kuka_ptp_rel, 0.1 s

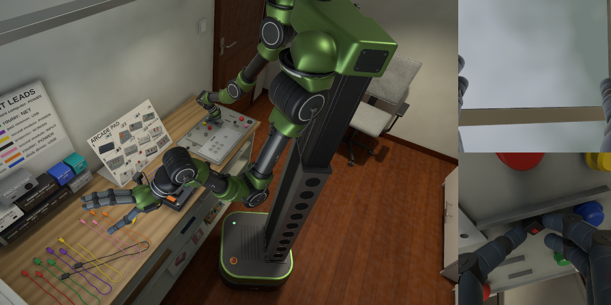R joints 44 21 37 -23 -89 8, 320 -577 24, -11 -41 -91, 81 -56 16, 15, tips 0 -16 145, 12 16 147, -12 16 147. L joints 29 9 132 0 -98 0, 565 486 565, 87 48 -13, -11 -6 -99, 126, tips 0 75 145, 12 -74 147, -12 -74 147. Torso joints 825. Base. Camera 277 833 1184, -3 -70 -72, -100 -3 7

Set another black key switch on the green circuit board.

R: GRIP(6.8)
R: SET_thumb({thumb_x 0.0, thumb_y 2.0, thumb_z 0.0})
R: SET_index({index_x 0.0, index_y -1.6, index_z 0.1})
R: SET_middle({middle_x 0.0, middle_y -1.7, middle_z 0.0})
